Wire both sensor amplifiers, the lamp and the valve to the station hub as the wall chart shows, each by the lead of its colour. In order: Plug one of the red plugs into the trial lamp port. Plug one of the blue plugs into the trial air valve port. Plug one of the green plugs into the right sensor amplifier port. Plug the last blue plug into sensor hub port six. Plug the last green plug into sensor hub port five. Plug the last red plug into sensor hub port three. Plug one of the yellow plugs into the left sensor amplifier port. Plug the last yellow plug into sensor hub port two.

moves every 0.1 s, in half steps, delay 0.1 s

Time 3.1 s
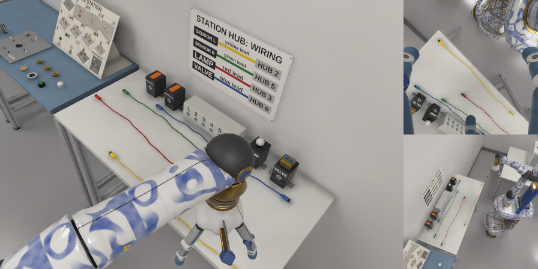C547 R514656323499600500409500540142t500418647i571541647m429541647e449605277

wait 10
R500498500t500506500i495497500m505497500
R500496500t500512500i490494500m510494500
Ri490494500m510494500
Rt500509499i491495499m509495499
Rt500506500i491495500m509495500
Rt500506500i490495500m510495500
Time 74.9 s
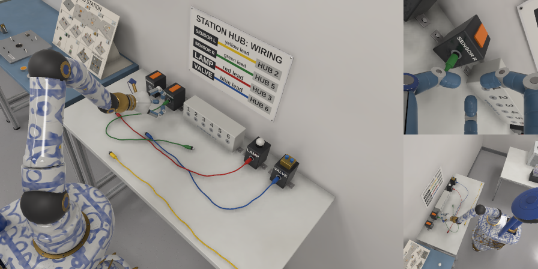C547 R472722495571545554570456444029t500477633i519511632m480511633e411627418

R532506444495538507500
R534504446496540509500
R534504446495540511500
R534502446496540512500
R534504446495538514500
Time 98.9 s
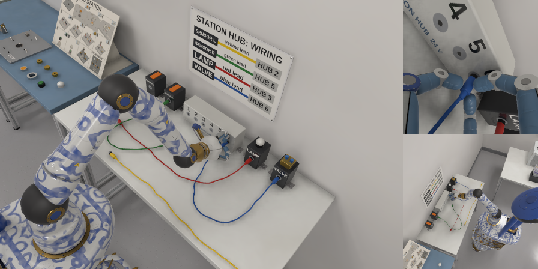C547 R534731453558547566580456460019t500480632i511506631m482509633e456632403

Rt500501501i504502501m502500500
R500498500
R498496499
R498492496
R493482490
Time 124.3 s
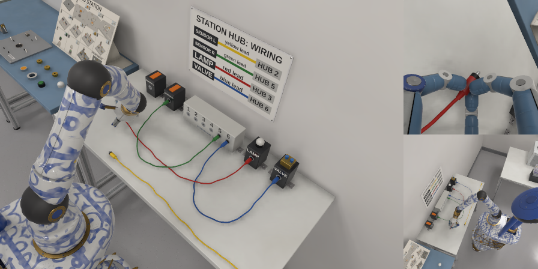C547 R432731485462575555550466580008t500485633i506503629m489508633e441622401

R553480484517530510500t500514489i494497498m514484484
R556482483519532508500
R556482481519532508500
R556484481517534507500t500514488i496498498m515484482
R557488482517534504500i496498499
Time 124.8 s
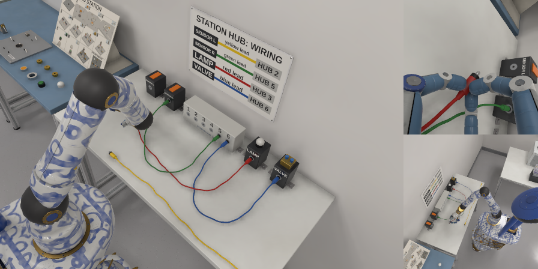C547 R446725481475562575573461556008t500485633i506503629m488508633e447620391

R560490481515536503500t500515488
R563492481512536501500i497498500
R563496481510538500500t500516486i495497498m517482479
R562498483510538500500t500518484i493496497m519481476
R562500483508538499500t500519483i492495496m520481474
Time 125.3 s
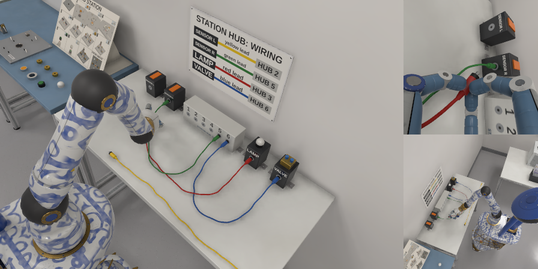C547 R463723477501552585587457525008t500485633i506503630m488508633e447619388

R562502483506538499500
R562502483503540500500m521480473
R560504484500540500500
R559506486497538500500i493496497
R559510486493538503500
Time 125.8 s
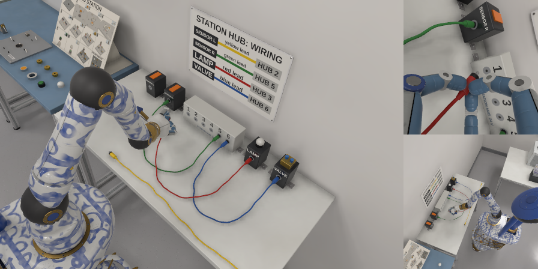C547 R480724472530550581590457493007t500485633i506503629m488508633e446619390

R559510486489538505500i494497498
R559510486488538506500
R560510489491536506500t499519482i495498499m521480472
R556514493493532507500
R552516500494528505500
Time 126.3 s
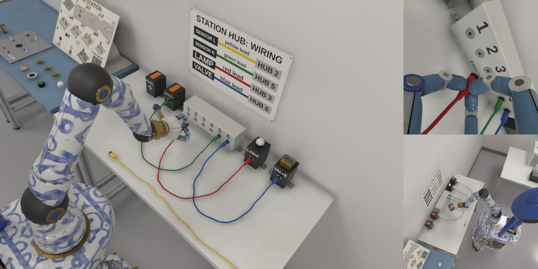C547 R497727468552557563585459468007t500485633i506503630m488508633e443619395

R541516505495520504500i496498500m520479473
R531514512496512502500
R519512511497506500500t499518483i498500502m518480475
R512508511t499514486i500500502m515483481
hold
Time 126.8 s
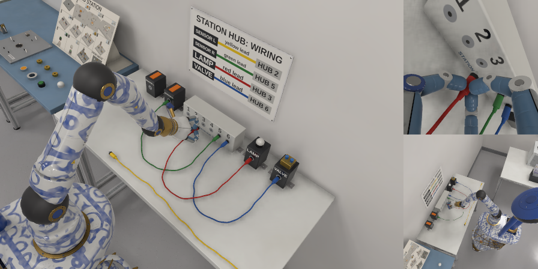C547 R506731469558561554581460458007t500485633i506503630m488508633e443623401

Rt499516485m516482479
Rt499516486i499500501
hold
hold
hold
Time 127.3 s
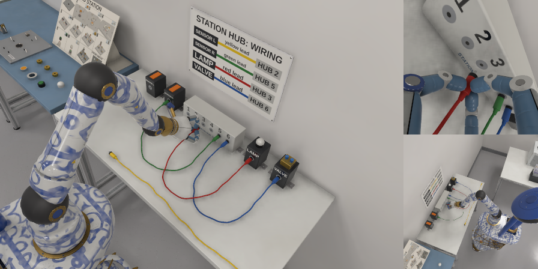C547 R507731470558561554581460458009t500485632i508504632m489508633e444624402

R502500501502502501500
R503500502503502500500
R505500503502502497500
R505498506503502495500
R507498507505504496500
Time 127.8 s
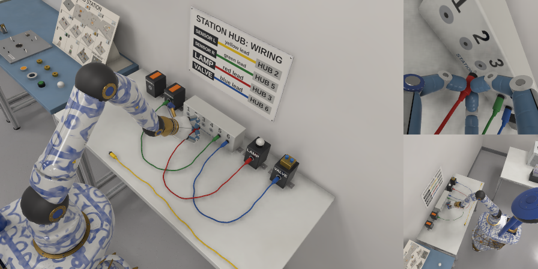C547 R507731470559559554580459456009t500485632i508504632m489508633e444624403

R507500507505504496500
R507500507
R507500507502502497500
R507500507
R507500507505500496500
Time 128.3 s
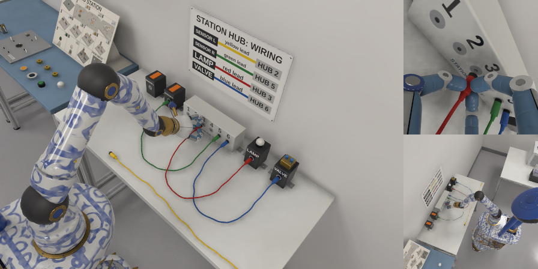C547 R509731472563556554578459453009t500485632i508504632m489508633e444626405

R505500506506500495500t499515489i492496493m515483483
R507500507507500493500i491496492m516482482
R507500507507500493500t499517487i489494489m517481479
R507498507506500495500t499518486i487493489m520481477
Rm520480475
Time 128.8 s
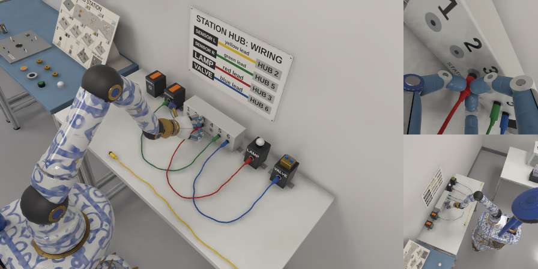C547 R510731473565550557576458451008t500485632i507504630m489508633e446628406

Rt499518486m520481477
Rt499518486i489494492m519481477
R507498505501500498500
hold
hold
R507500505501498498500t499518485i490494493
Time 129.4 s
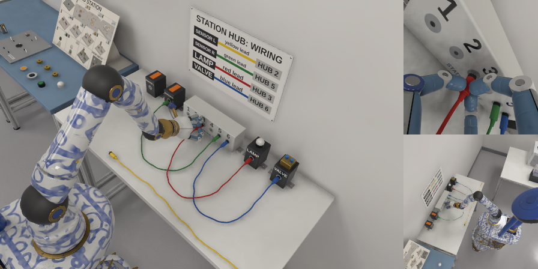C547 R510731474565549557576457451008t500485632i506503629m488507633e446629407

R508500503502494497500
R509500504503492495500
R511500505501492496500t499519485i491495494
R511500508
R513498512501498498500t499519485i492495495m521482476
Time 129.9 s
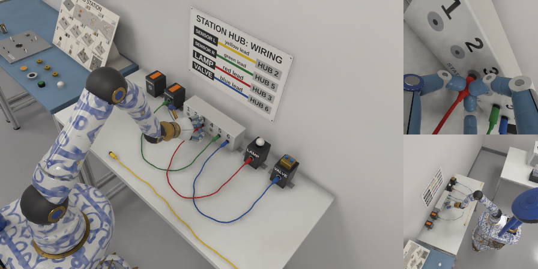C547 R511731474563548561577456454008t500484632i505503629m487506633e449629406

R513498512
R513498512t499519485i494495497
R511498508
hold
R510498507
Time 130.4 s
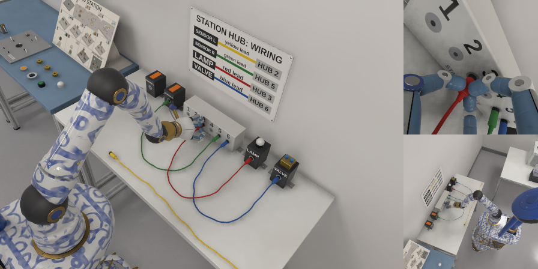C547 R511731475563547562578456455008t500484632i505503628m487506633e449630406

Rt499519484i495496498
hold
R507498505
R503498500t499519484i496496499m521483475
R500498497
R496500495t499515489i497497499m518487482
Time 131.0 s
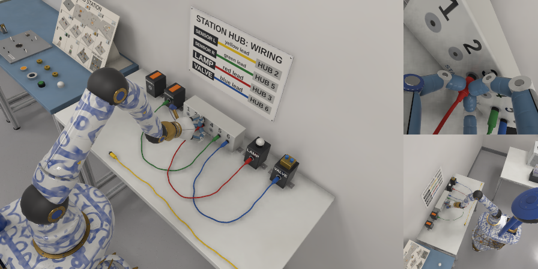C547 R511731475563547562577456455008t500484632i505503629m487506633e449630406

R496500495t500505497i499499500m506494495
Rt500499500i500500499m499500500
Ri500501499m498500500
Rt500498499i501501499m497500500
Rt500497499i503502500m497501499
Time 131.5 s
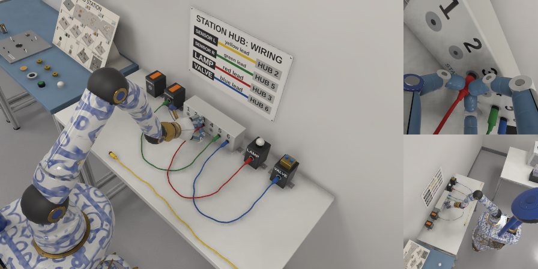C547 R511731474563547562577456454009t500483633i506503628m487507633e449630405

Rt500496499i504502500m496501499
Rm497501500
Rt500500501i505503502m499501500
Ri506504503
Ri505504503
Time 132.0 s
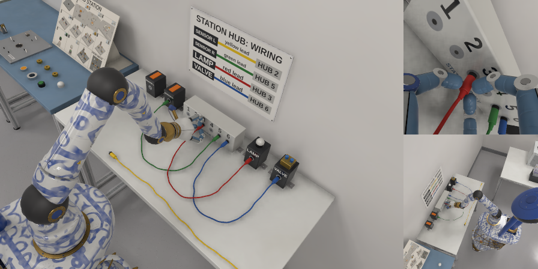C547 R511731474563547562577456454018t500480632i511506629m483508633e449630405

R500496497t500501500i504503503
R496492495t500501500
R490480490
R483470483t500498500i503502501m498502500
R473464473500496500500t500496500i504502500m497503500
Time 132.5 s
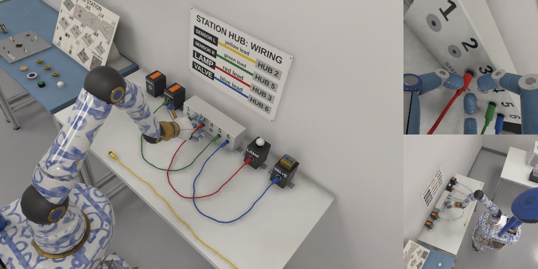C547 R509728472563547562577456454021t500481633i515509632m484509633e448628404

R465464470500492500500i504502500
R456470469500484500500
R452480468499476502500
R448492470497468500500
R445502473497462500500
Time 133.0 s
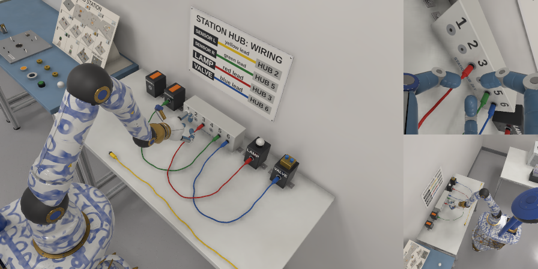C547 R498721465554547570583456466029t500477633i519511633m481512633e443619394

R443508477499460502500
R444508475498460503500
R444506475496460502500
R446506476496458502500
R446506476496458502500
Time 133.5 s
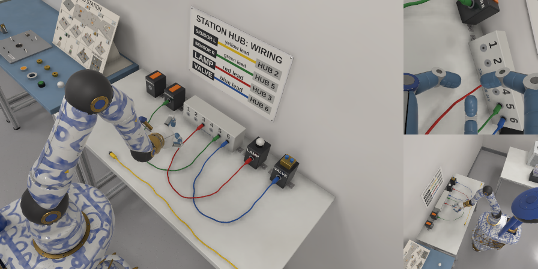C547 R483722458527550582590456497029t500477633i520511633m481512633e445616384

R446504476493460503500
R445502478492460501500
R445500478492460501500
R446502479492460501500
R446502479490460500500
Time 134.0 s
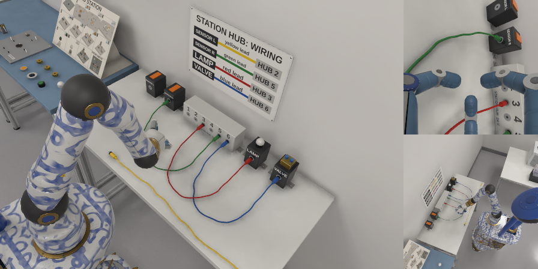C547 R467723452498555584585457530029t500477633i520511633m481512633e446614378

R446504479488460499500
R446504479487460498500
R448508480485462497500
R450512481485462494500
R450514481483464493500
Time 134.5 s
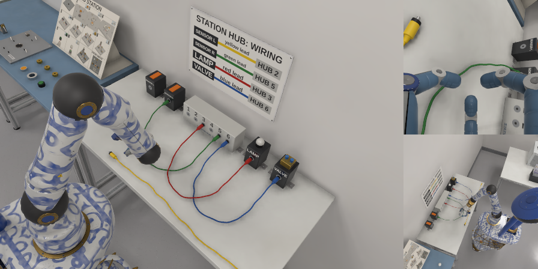C547 R453725447472564572568460561029t500477633i520511633m481512633e443613376

R450514481483464493500
R448514483484464491500
R448516483483466490500
R450518484484468488500
R453520486487470491500
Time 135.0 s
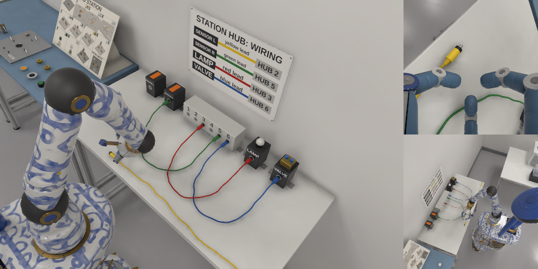C547 R439729441459576551542466584029t500477633i520511633m481512633e438611379

R461522492490476493500
R471524496492484494500
R483520500496492495500
R490516503498496499500
R496508502
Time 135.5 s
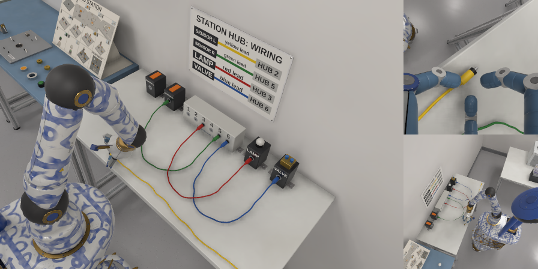C547 R431735439456581539526470592029t500477633i520511633m481512633e437612382

hold
hold
hold
R500500500
R499502502
R498502503
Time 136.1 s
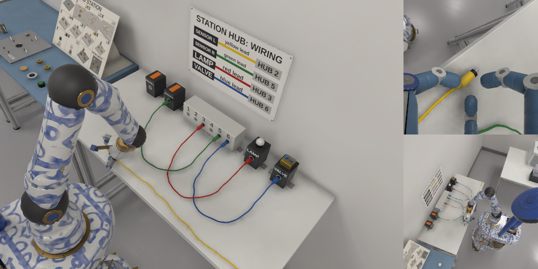C547 R430736439456581539526470592029t500477633i520511633m481512633e438613383

R495504507500502500500
R494504508
R495506507500502500500
R497508505
R496510502
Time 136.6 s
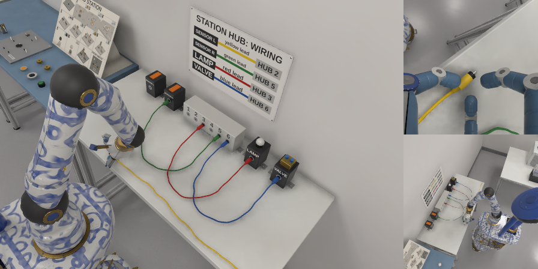C547 R429737441456581539527470592029t500477633i520511633m481512633e439613385

R498510503
R499508502
R500506500
R500506500
R500508500
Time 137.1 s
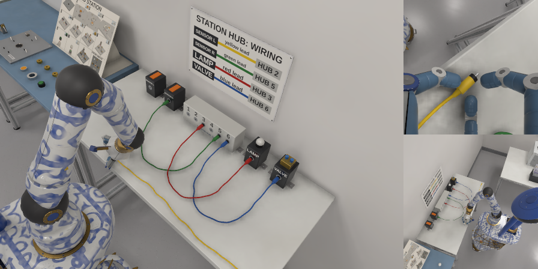C547 R429739442456581539527470592029t500477633i520511633m481512633e440615386

R500506500
R500506500
R500506500
R500506500
R500500500
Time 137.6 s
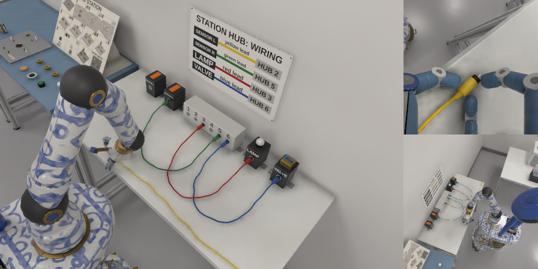C547 R429741442456581539527471592029t500478632i520511633m481512633e442616387

hold
hold
hold
hold
Rt500499500
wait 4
R500502500t500504500i496498500m504497500
R500506500t500505500
Ri496498500m504497500
R500508503t500504501i496497500m504497500
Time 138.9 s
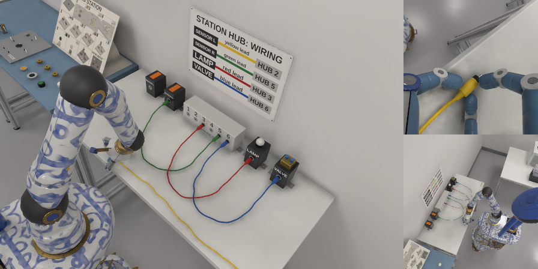C547 R429741441456581539527471592023t500480632i517510633m483510633e442616388

Rt500504500i496497500m504498500
Ri496497500m504498500
Rt500504500i495498500m504497500
Rt500499501i499500500m500499500
Rt500502499i495498497m504497497
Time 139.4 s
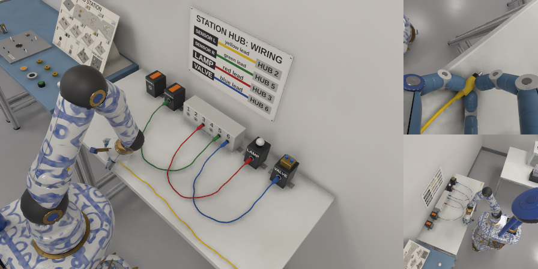C547 R429741441456581538527471592014t500484632i513507633m488507633e442616388

Rt500502498
R500498503
R500490503
R500484503t500503498m504497496
R500478500t500505498i498498500m506495496
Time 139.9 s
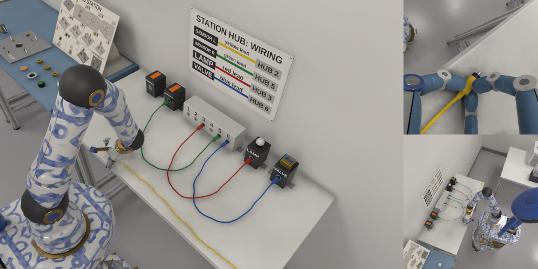C547 R429740442456581539527471592011t500484632i509506630m488507632e441615387

R500472500t500506497m506495495
R500470500i497498499m507494495
R500480500t500506496i497498498m507493494
Rt500507496i496498498m508492493
hold
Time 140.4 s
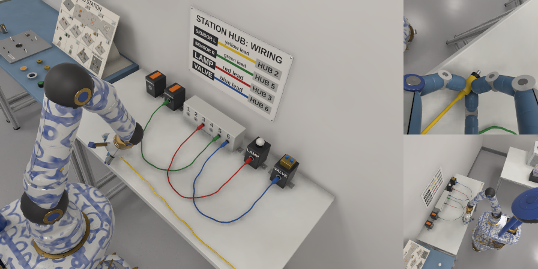C547 R429734442457581539527470592010t500485632i509505630m489508633e436612384

Rt500508495m509491492
Rt500509494i496498498m510490491
Ri496497498m511489490
hold
Rt500510492i495497498m512488488
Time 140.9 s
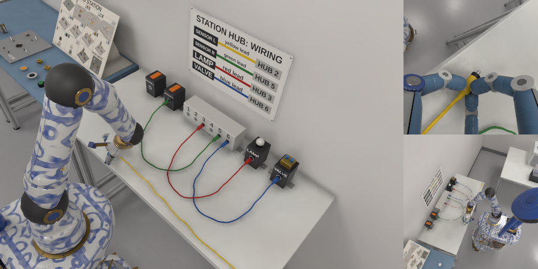C547 R429734442456581539527470592008t500485632i507504629m489508633e436612384

hold
Rt500512491m513487486
hold
Rt500513490i494497498m514486484
hold
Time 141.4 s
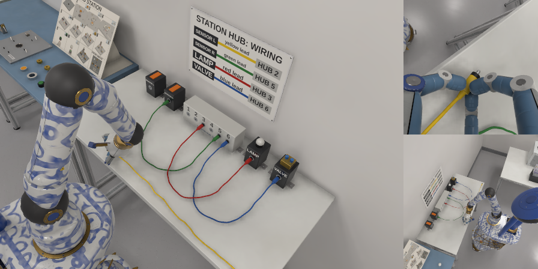C547 R429734442456581539527470592008t500485633i507503629m489508633e436612384

Rm514485483
hold
Rt500514489i495498499
hold
hold
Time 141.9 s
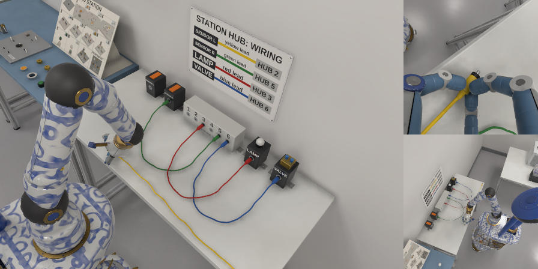C547 R429734442456581539527470592008t500485633i507503629m489507633e436612384

Rt500514488i496498499m515484482
R500498500
R500494503503500502500i497499500
R497488510505502506500
R490482525507508507500
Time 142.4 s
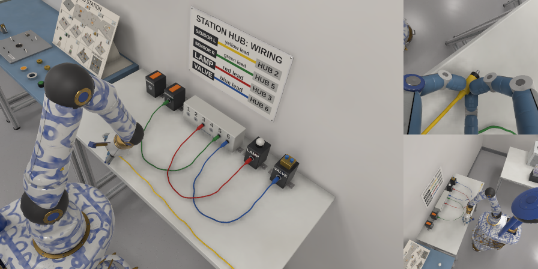C547 R429734442456580540528469591008t500485633i507503630m489507633e436612384

R481480543507512507500t500515487i498500501m515483481
R471480565507518507500
R465480583507524507500t500517485i496498500m517482478
R461478593508526506500t500518484i494497499m519481476
R460478597507526505500t500519482i492496497m520480473
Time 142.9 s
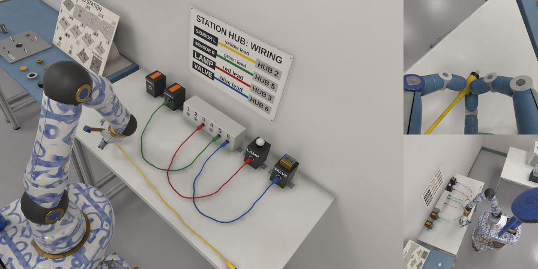C547 R422729458458575551543467584008t500485632i507504630m489508633e435612386

R462480598507528505500
R469482596509526504500t500518483
R486484588514524508500i493496498
R503488581520522510500
R523492571525520510500
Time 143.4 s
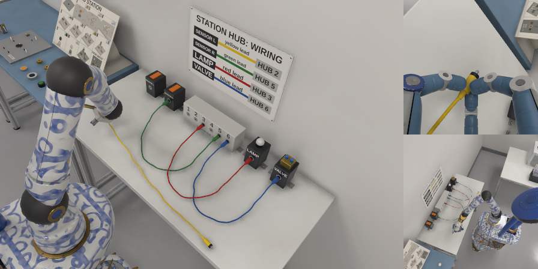C547 R415724483466568565562464569008t500485632i507504630m489507633e433615394

R534494559529518511500i494497499
R535496544529520511500
R528498533530522509500
R519500518530524507500
R513500509528528505500
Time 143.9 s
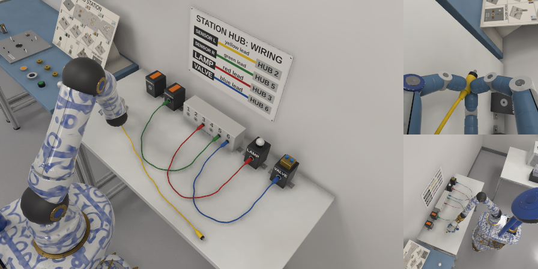C547 R422723496474547584577457547008t500485632i507504631m489507633e437622403

R508500506527530504500
R507502507525530503500
R507502507523530502500
R509502509520530500500
R512502514513530499500i494497497m519479472
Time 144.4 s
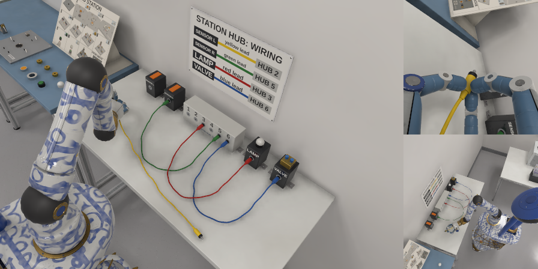C547 R425722499496527596586452517008t500485632i507504632m489507633e435628412

R515504520503530500500
R519504526493532500500
R519506528486534502500
R522504531482534504500
R524504532481534506500i495496498m519480473
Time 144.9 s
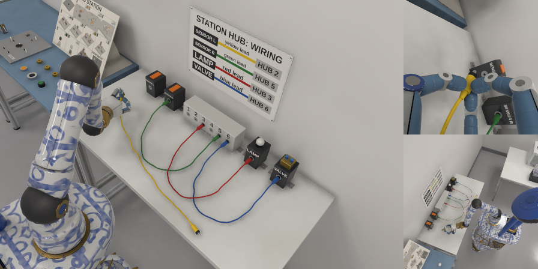C547 R431724505523530593588452493008t500485632i507505632m488507633e429630418

R524504532481532509500
R524506532481532509500
R526504533481534509500
R524504532481534509500
R524504532482532512500
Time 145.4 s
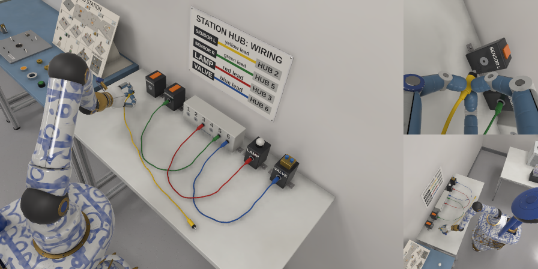C547 R438726513546546576586456475009t500485632i508504633m488507633e422630420

R524506532483530513500
R526508533487526511500
R525512530490522510500
R523512526494516508500t499516485i496497497m518481477
R521512522497510505500t499515487i497498497m516483479
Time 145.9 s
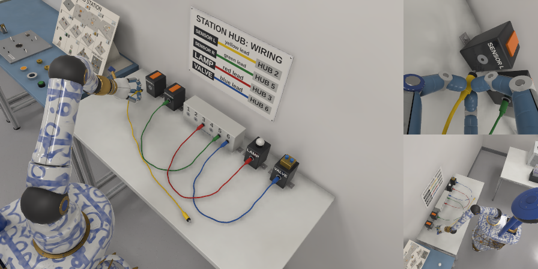C547 R445729521556560557583460460009t500485632i508504633m488507633e419636425

R517510514t499513489m514484482
R511506508t499514488i497498498m515484481
R505502503t499515488m516483481
hold
hold
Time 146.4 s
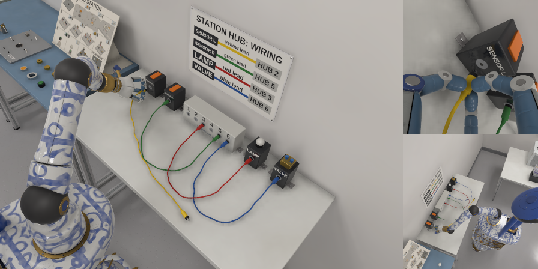C547 R448731523557561555582461458009t500485631i509504633m489507633e420640428

hold
R500500500501502498500
R500500503503502495500
R504500505506502492500
R508500506510502490500
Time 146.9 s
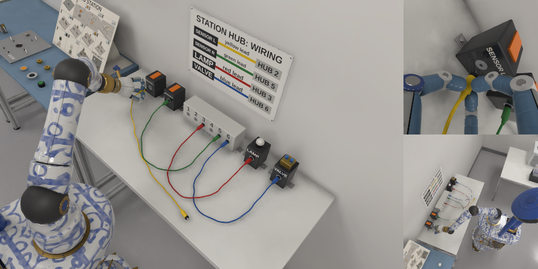C547 R448731524559559555581460457009t500485632i509504633m489507633e420641428

R508500506510502490500
R507500507510502490500
R507500507506502492500
R507500507
R507498507501500498500
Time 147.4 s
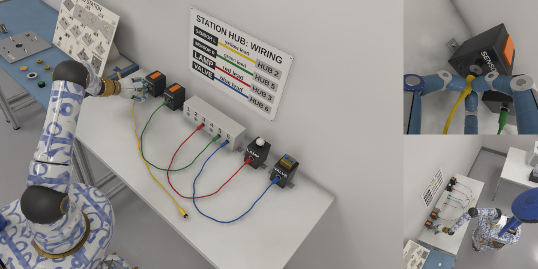C547 R450731526564550558576456453009t500485632i509504633m489507633e417644431

R509498509
R509498509501500498500
R509498509t499516487i495497497m518482479
Rt499517486i493495495m519482477
R507498505503500500500t499518485i491494493m520481476
